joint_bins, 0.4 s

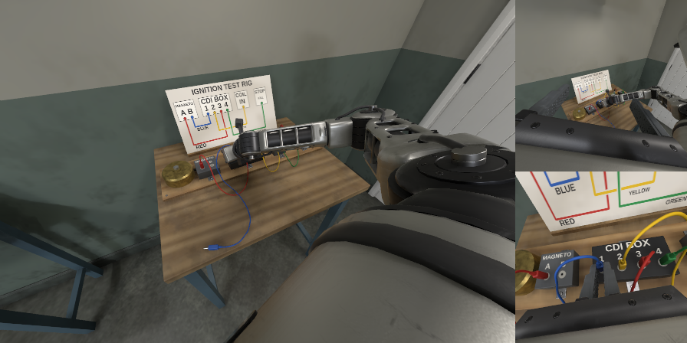R joints 59 59 -80 102 -154 55 73, 557 -313 73, 70 -12 -70, -18 -98 0, 11. L joints 90 55 -18 141 -84 72 36, 278 92 546, 60 -78 -18, -80 -58 -17, 110. Torso joints 445. Base. Head -40 45. Camera 101 -52 500, 54 -46 -71, -65 -76 0

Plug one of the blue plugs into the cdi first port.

124 126 127 124 124 125 130 0 128 128 127 128 128 128 128 255 128 128 128 128 128 128
